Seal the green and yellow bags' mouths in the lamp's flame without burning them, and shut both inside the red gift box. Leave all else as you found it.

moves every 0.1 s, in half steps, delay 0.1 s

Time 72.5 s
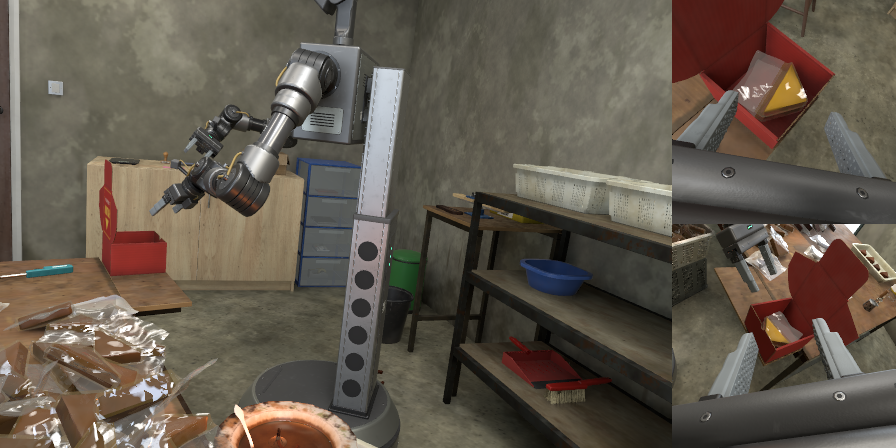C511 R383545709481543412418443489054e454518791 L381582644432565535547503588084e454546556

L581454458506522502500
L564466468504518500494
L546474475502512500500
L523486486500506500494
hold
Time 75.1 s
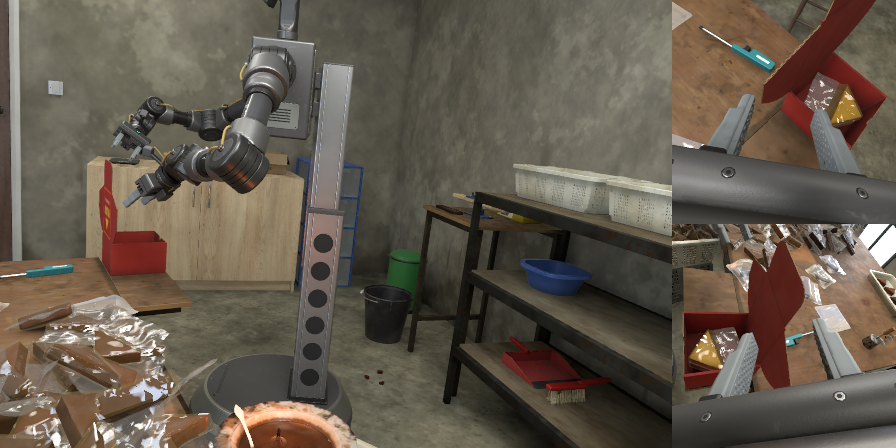C511 R331545675506543410424443467054e377518773 L368572607428562531539500592055e455529529

R508494505
hold
hold
hold
hold
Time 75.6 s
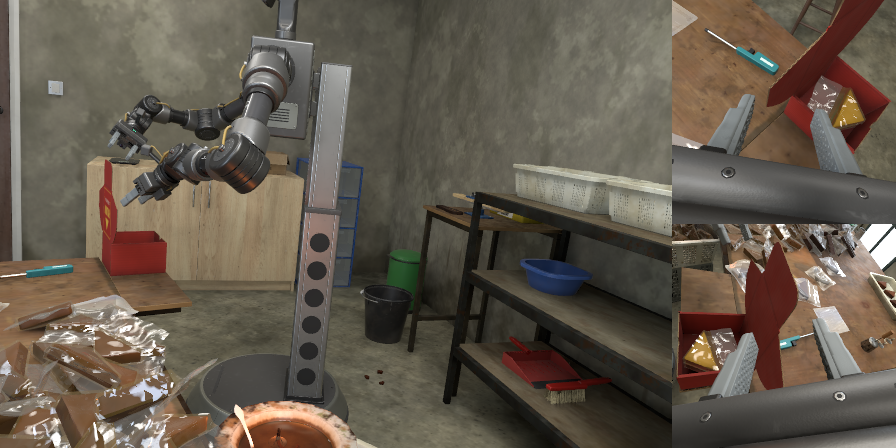C511 R331544675506543410425443467054e377518773 L368572608428562530539500592055e454529529

hold
hold
hold
hold
hold
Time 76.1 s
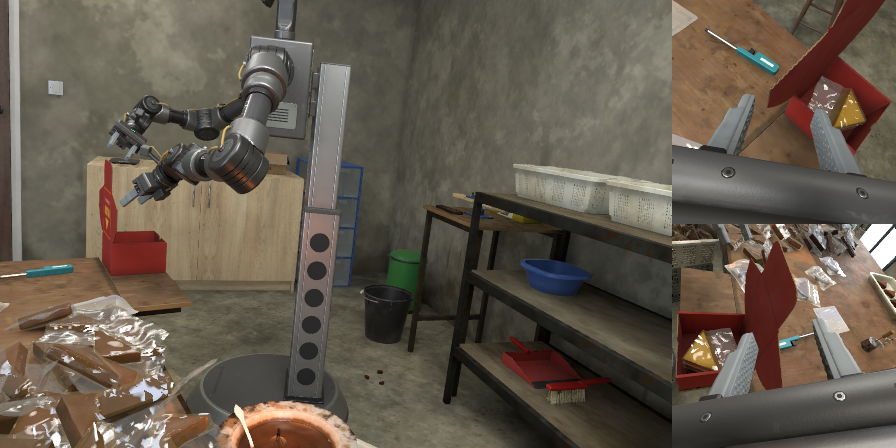C511 R331544675506543410425443467054e377518773 L368572607428562530539500592055e454529529

R503506478504498502500
R507510453506496504500
R509518423511492507500
R510526407513492507500
R510532403513494507500
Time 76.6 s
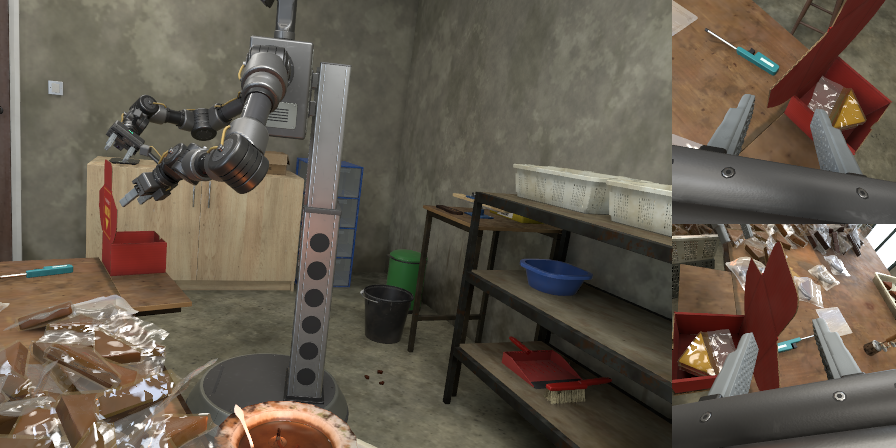C511 R332546668508547412427443463054e374518767 L368572608428562530539500592055e454529529

R508534415508496503500
R509536429504498502500
R508536439502500502496
R509528455497500508500
R508520471493500513490
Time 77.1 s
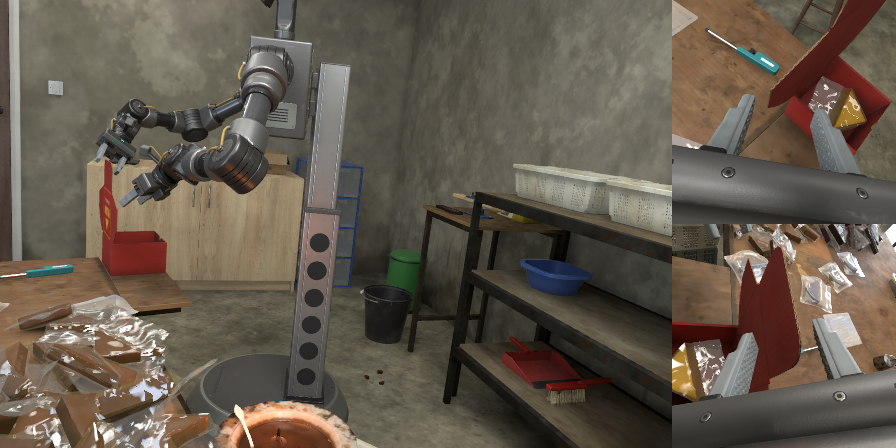C511 R334555647509552415430443457054e370520750 L368572607428562530539500592055e454529529

R509510489489500519500
R508502501487500521494
R509500507486500523500
R509500507485500521495
R508500505485502521500
